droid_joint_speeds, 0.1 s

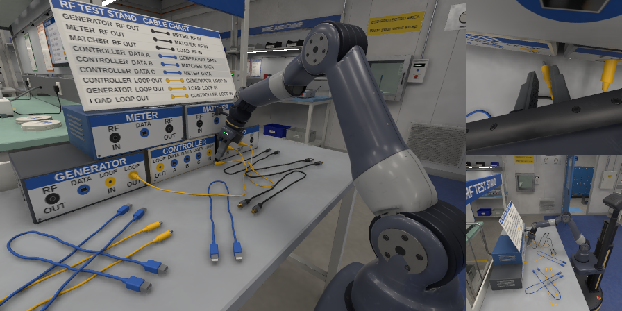R joints 19 42 64 20 57 -51, 653 -137 46, 38 17 -91, 39 -92 0, 20. Torso joints 376. Base. Camera 87 426 319, 63 -71 -33, -74 -67 2

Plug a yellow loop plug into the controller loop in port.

[0.02, 0.08, 0.08, 0.05, -0.13, -0.15, 0.82, 0.000, 0.000, 0.000, 0.00]
